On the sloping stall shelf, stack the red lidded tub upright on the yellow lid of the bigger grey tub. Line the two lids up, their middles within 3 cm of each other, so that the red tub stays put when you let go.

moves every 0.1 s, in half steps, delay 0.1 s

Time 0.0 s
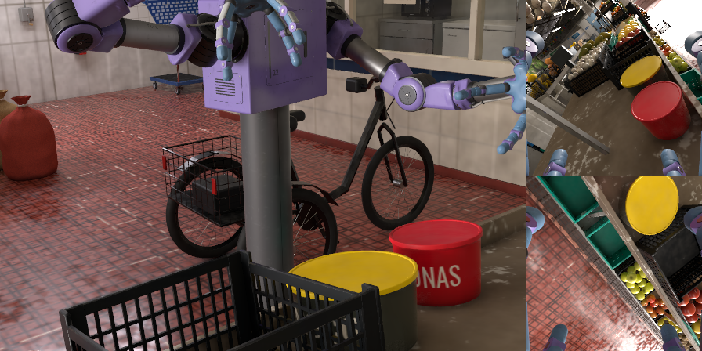C518 R495546600518590460432482429195t500390679i609500679m500609679r391500679 L628578614429507430430498571195t500610679i610500679m500390679r390500679

hold
Rt500498499i503500499m500503499r497500499
Rt500490494i510500495m500510495r490500495
Rt500481487i520500489m500520489r480500489
Rt500477483i525500485m500525485r475500485
Rt500481485i520500486m500520486r480500486
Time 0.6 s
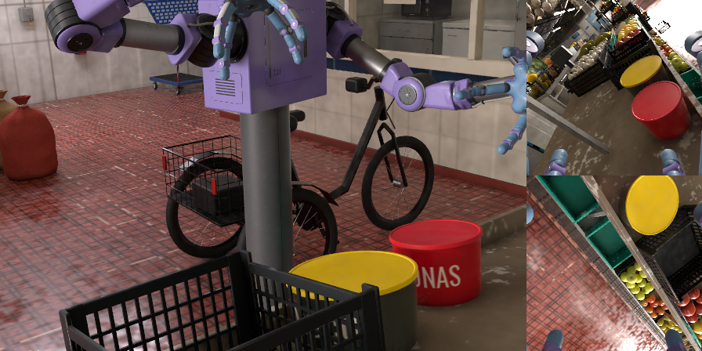C518 R495546600518590460432482429195t500373668i626500670m500626670r374500670 L628578614429507430430498571195t500610679i610500679m500390679r390500679

Ri512500491m500512491r488500491
Rt500497497
hold
Rt500503503i499500501m500499501r501500501
R506504496508502496500t500507506i494500503m500494503r506500503
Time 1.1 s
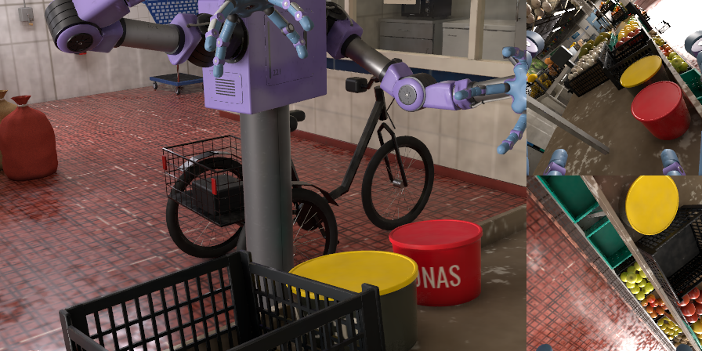C518 R495546600518590460432482429195t500363659i637500662m500637662r363500662 L628578614429507430430498571195t500610679i610500679m500390679r390500679

R517512491518508493500t500506505
R527520483531514488500
R535524482543518484500t500500499i499500500m500499500r501500500
R541526480547520483500t500505502i493500504m500493504r507500504
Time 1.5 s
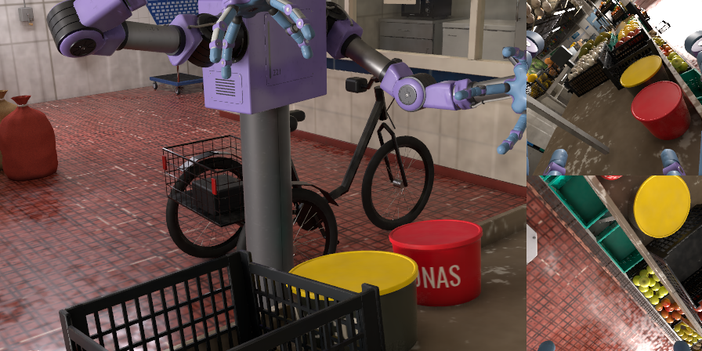C518 R499549599522594475426499433195t500370664i631500665m500631665r369500665 L628578614429507430430498571195t500610679i610500679m500390679r390500679

R543528478549520483500t500499499i499500500m500499500r501500500
R543528478549520483500t500504502i492500504m500492504r508500504
R545528478547522483500t500496498i501500500m500501500r499500500
R545530478547524485500t500502502i493500504m500493504r507500504
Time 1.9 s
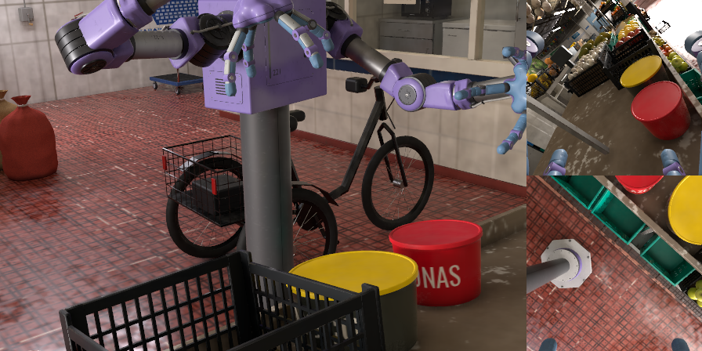C518 R508555595533594506419532451195t500372665i627500667m500627667r373500667 L628578614429507430429498571195t500610679i610500679m500390679r390500679

R545530478547524485500t500499500i503500498m500503498r497500498
R545532478547522485500t500501501
R543532480547524485500
R545532480545526482500
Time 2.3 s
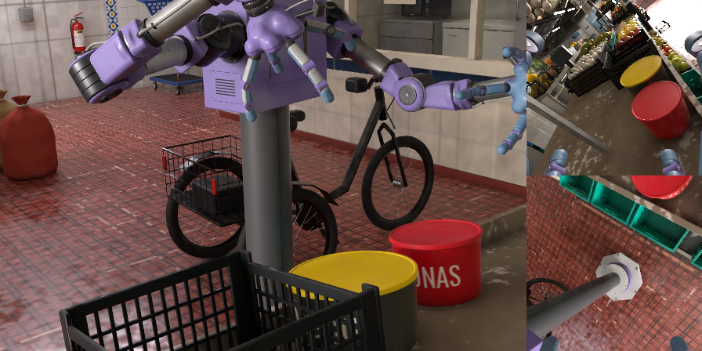C518 R517561592545585528417551477195t500371665i627500667m500627667r373500667 L628578614429507430430498571195t500610679i610500679m500390679r390500679

R543530480545526482500
R545530480545528482500
R547532479545528482500
R545530480545528482500
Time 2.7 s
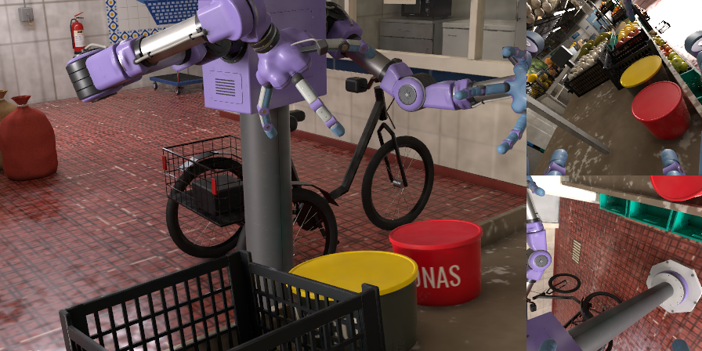C518 R527567589561566545423563512195t500371665i629500666m500629666r371500666 L629578614429507430430498571195t500610679i610500679m500390679r390500679

R543530480545530482500
R543532480545530482500
R543532482543532482500
R543532484543534482500
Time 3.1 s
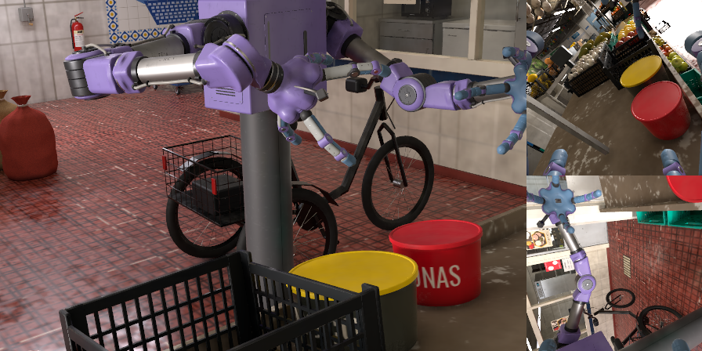C518 R536573585577541549437560549195t500371665i629500666m500629666r371500666 L628578614429507430430498571195t500610679i610500679m500390679r390500679

R541532486541534484500
R539530488539534486500
R535528488537532488500
R533528492537534488500
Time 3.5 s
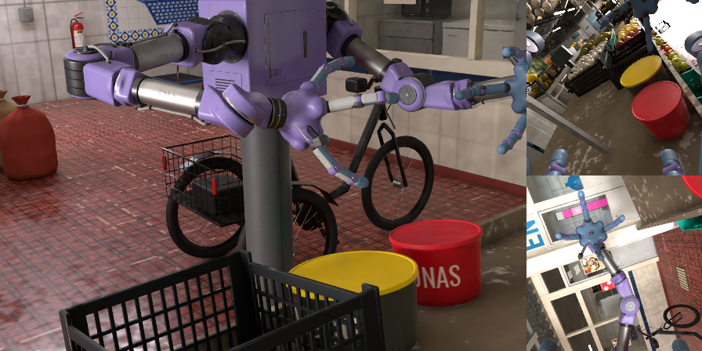C518 R546579581592515536461543581195t500371665i629500666m500629666r371500666 L628578614429507430430498571195t500610679i610500679m500390679r390500679

R533528492537536488500
R533530492539538490500
R532526494538540492500
R530526496538540494500
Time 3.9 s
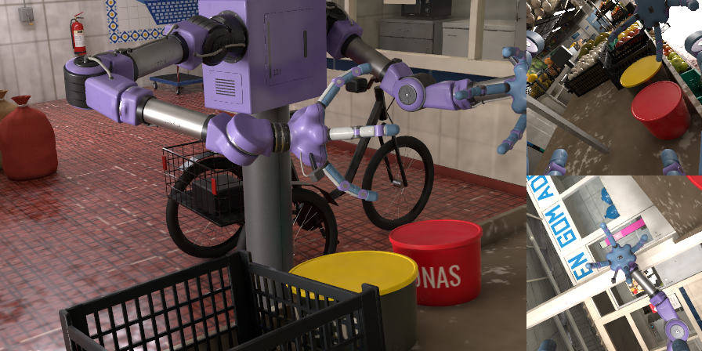C518 R552584579599501516484523596195t500371665i629500666m500629666r371500666 L628578614429507430430498571195t500610679i610500679m500390679r390500679

R528524498538540498500
R526524497540540500500
R526524497538538502500
R524520495538538504500
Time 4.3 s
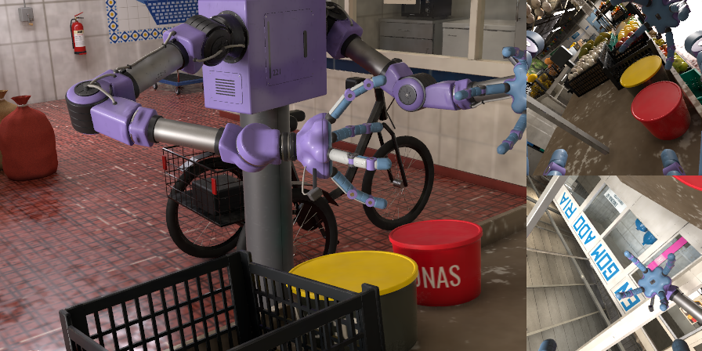C518 R558591576599499483517489598195t500371665i629500666m500629666r371500666 L628578614429507430430498571195t500610679i610500679m500390679r390500679

R524518495538534506500
R524518497536530508500
R524520497536528510500
R522522493535526512500
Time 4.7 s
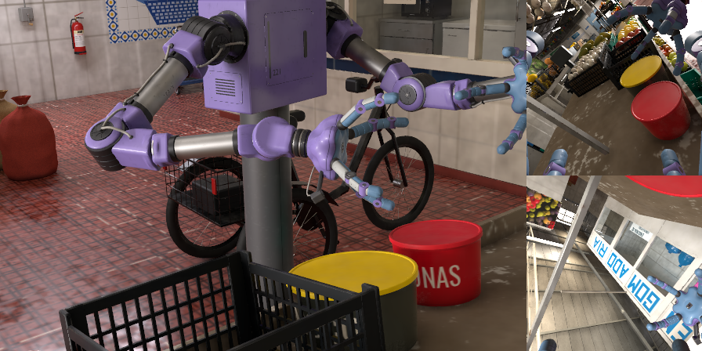C518 R562595574593509463537467587195t500371665i629500666m500629666r371500666 L628578614429507430430498571195t500610679i610500679m500390679r390500679

R524522493533522514500
R525524491533522516500
R525526491533522516500
R527528489533522518500
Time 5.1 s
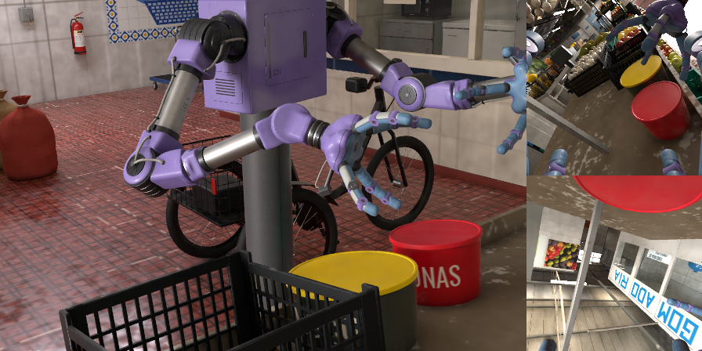C518 R567601572582530452557450565195t500371665i629500666m500629666r371500666 L628578614429507430430498571195t500610679i610500679m500390679r390500679

R527530487533522522500
R529530488535522524500
R531532488535522528500
R531534488534524530500
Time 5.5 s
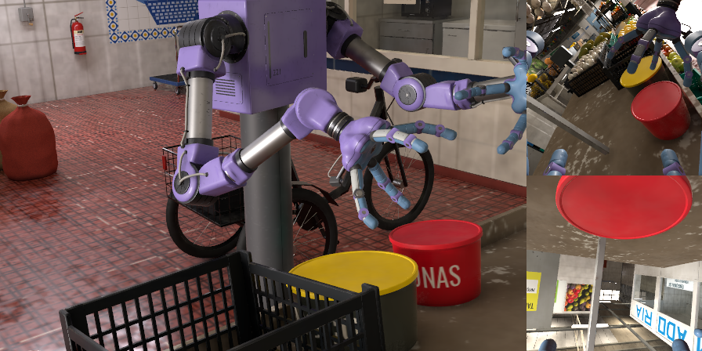C518 R572608570571551451571445545195t500371665i629500666m500629666r371500666 L628578614429507430430498571195t500610679i610500679m500390679r390500679

R533534490532524532500
R529530492528522530500
R523524491523518525500
R512516493515512519500
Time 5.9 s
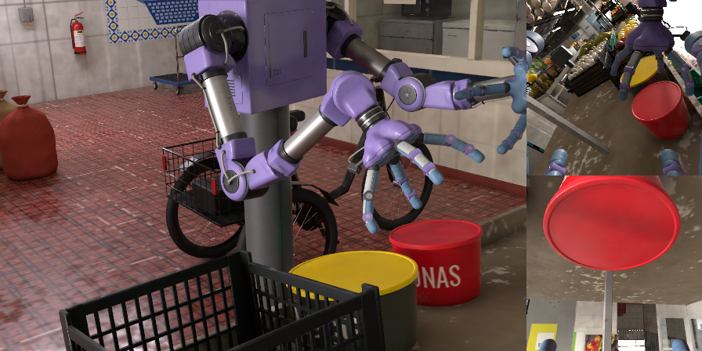C518 R578616568550575456586454521195t500371665i629500666m500629666r371500666 L628578614429507430430498571195t500610679i610500679m500390679r390500679

R506508496507506510500
hold
hold
R502520494502500504500
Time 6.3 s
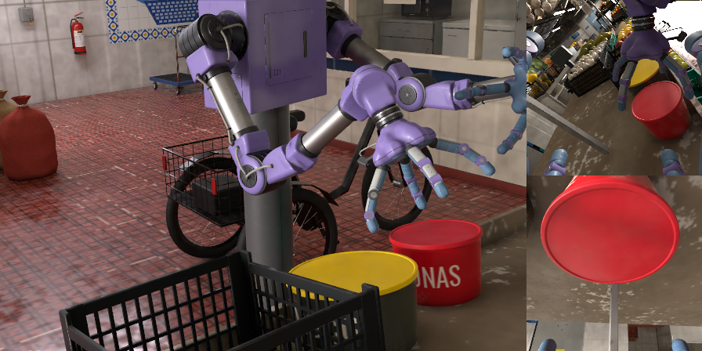C518 R580618567541582459591460512195t500371665i629500666m500629666r371500666 L628578614429507430430498571195t500610679i610500679m500390679r390500679

R507542488506500508500
R513560483509502511500
R513566481509502511500
R513564483509500511500
